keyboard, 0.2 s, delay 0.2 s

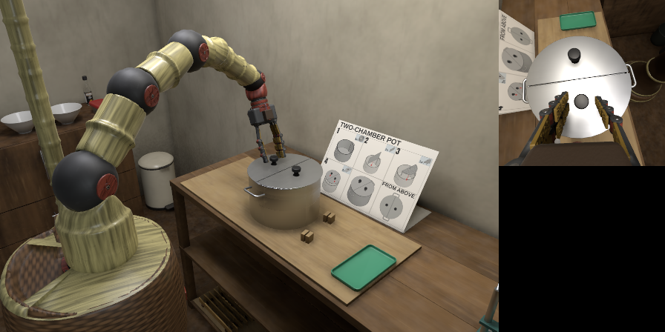R 65 640 1314, 23 91 -36, -84 0 -54, 56. Base. Camera 860, -1 46 89, 100 3 0

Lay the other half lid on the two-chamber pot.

> a7 r38 w9 z24
